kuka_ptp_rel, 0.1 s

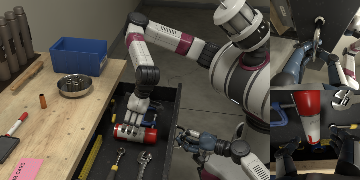R joints 148 46 65 122 -89 -83 28, 583 -231 101, 17 -18 -97, 71 71 0, 85, tips 0 -52 145, 23 51 146, 0 51 146, -23 50 146. L joints 73 37 85 139 -28 40 72, 437 -98 50, 44 -89 -14, 10 -10 99, 0, tips 0 0 141, 23 9 140, 0 -10 148, -23 -1 146. Torso joints 56. Camera 1076 556 861, -45 -70 -55, -84 54 0

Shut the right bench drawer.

R: PTP_REL {A1 1.99, A2 -0.80, A3 1.08, A4 -1.64, A5 2.67, A6 -1.50, A7 -1.27}
R: GRIP(85.8)
L: PTP_REL {A1 -0.01, A2 0.00, A3 -0.02, A4 0.07, A5 -0.02, A6 0.06, A7 -0.05}
